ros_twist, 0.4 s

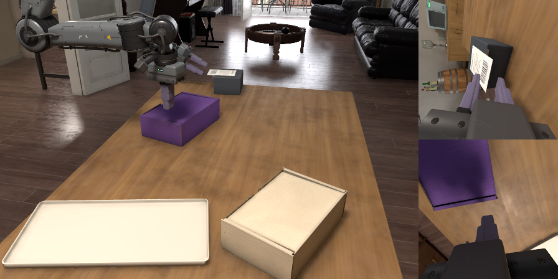R 307 -144 144, 1 0 -100, 100 -2 1, 0. L 127 360 90, 83 29 -47, -44 -15 -88, 30. Base. Camera 902 -964 552, -44 77 -46, 87 49 -1

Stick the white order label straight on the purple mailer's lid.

right_twist: {linear: {x: 0.001, y: -0.001, z: 0.000}, angular: {x: 0.00, y: 0.00, z: 0.00}}
right_gripper: {position: 0.000}
left_twist: {linear: {x: 0.054, y: 0.020, z: -0.019}, angular: {x: 0.00, y: 0.00, z: 0.00}}
left_gripper: {position: 0.020}
cmd_vel: {linear: {x: 0.000, y: 0.000}, angular: {z: 0.000}}
